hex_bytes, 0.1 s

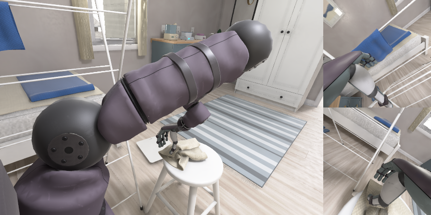R 54 525 632, -12 99 -11, -72 -1 70, 50, tips 15 9 139, 21 74 140, 4 74 140, -13 75 136, -27 77 121. L -514 17 517, 0 100 0, 67 0 -75, 114, tips 15 24 137, 21 -109 141, 4 -109 140, -13 -110 136, -28 -111 118. Camera 1024, 3 44 90, 100 -6 0

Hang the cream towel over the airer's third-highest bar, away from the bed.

7FF8348188A681C8038F6800800800800800800800800800800800800800800800800800800800800800000800800800800800800800800800800800800800800800
